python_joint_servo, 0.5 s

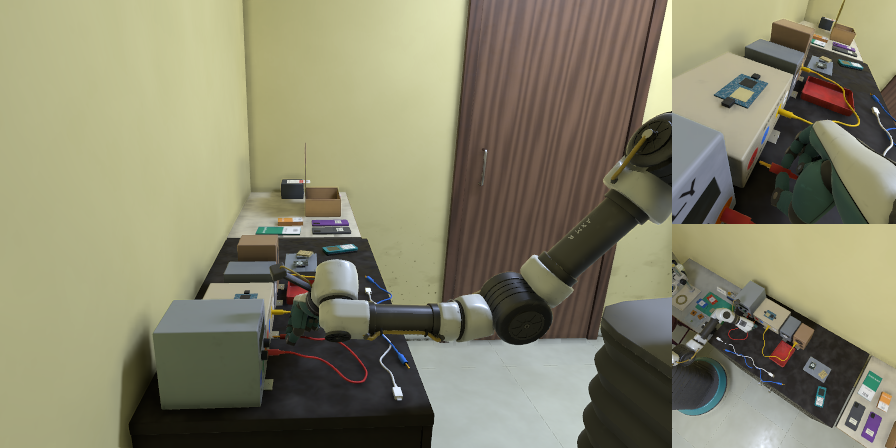R joints 28 12 65 -29 -76 104, 566 -445 34, 39 -5 -92, -12 -99 0, 0, tips 18 35 106, 19 55 108, 7 44 66, -10 42 58, -22 41 53. Torso joints 457. Base. Camera 624 378 538, -18 -94 -30, -98 18 1
arm.servo_j([0.497, 0.205, 1.136, -0.506, -1.323, 1.809])
arm.gripper.move(0.000)
arm.move_thumb(0.018, 0.035, 0.106)
arm.move_index(0.019, 0.055, 0.108)
arm.move_middle(0.007, 0.044, 0.066)
arm.move_ring(-0.010, 0.042, 0.058)
arm.move_little(-0.022, 0.041, 0.053)
torso.move(0.457)
base.move(0.000, 0.000, 0.000)

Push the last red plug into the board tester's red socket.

arm.servo_j([0.515, 0.201, 1.106, -0.518, -1.309, 1.828])
arm.move_thumb(0.018, 0.039, 0.105)
arm.move_index(0.019, 0.051, 0.106)
arm.move_middle(0.007, 0.044, 0.065)
arm.move_ring(-0.011, 0.043, 0.058)
arm.move_little(-0.021, 0.041, 0.054)
